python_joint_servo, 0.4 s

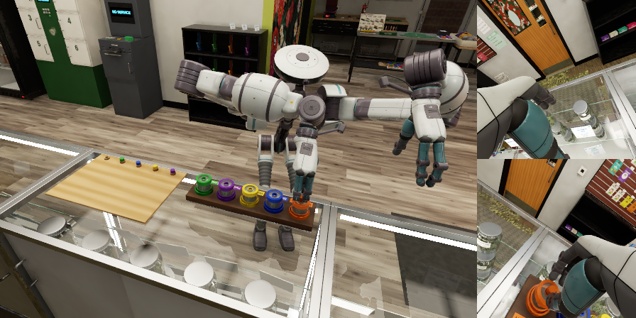R joints -17 146 70 107 80 -82 90, 774 -85 115, 4 -2 -100, 94 -33 4, 24, tips 22 34 153, 34 78 154, 9 79 154. L joints 146 39 -73 87 76 -95 45, 832 173 264, 0 0 -100, -100 0 0, 119, tips 21 14 152, 30 -130 154, 6 -130 154. Torso joints 282. Base. Camera 1462 -301 678, -84 2 -54, 1 100 2
right.servo_j([-0.289, 2.550, 1.215, 1.859, 1.396, -1.440, 1.567])
right.gripper.move(0.024)
right.move_thumb(0.022, 0.034, 0.153)
right.move_index(0.034, 0.078, 0.154)
right.move_middle(0.009, 0.079, 0.154)
left.servo_j([2.546, 0.674, -1.277, 1.513, 1.331, -1.657, 0.794])
left.gripper.move(0.119)
left.move_thumb(0.021, 0.014, 0.152)
left.move_index(0.030, -0.130, 0.154)
left.move_middle(0.006, -0.130, 0.154)
torso.move(0.282)
base.move(0.000, 0.000, 0.000)

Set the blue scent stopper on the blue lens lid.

right.servo_j([-0.239, 2.396, 1.211, 1.965, 1.396, -1.462, 1.510])
right.gripper.move(0.047)
right.move_thumb(0.022, 0.023, 0.153)
right.move_index(0.033, 0.091, 0.154)
right.move_middle(0.009, 0.091, 0.154)
